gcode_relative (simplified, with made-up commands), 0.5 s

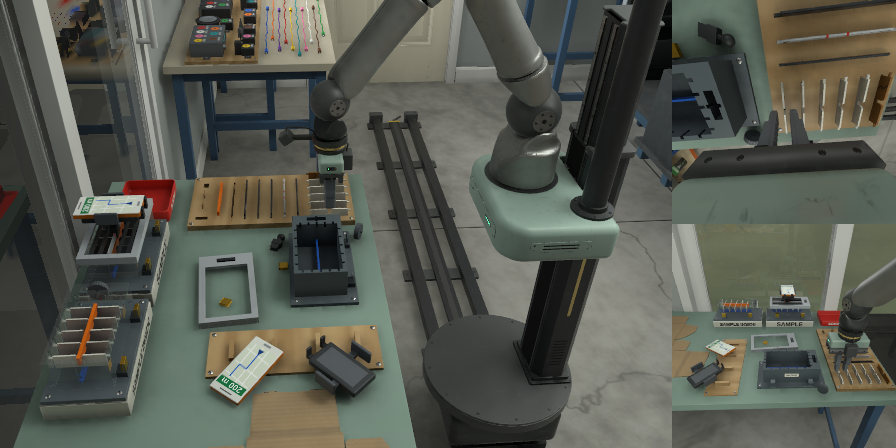R 489 118 905, 0 0 -100, -1 -100 0, 16. Base. Camera 571 1276 1674, -7 -81 -58, -100 8 1

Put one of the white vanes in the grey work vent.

G91 G1 X0.0 Y-1.2 Z-25.5
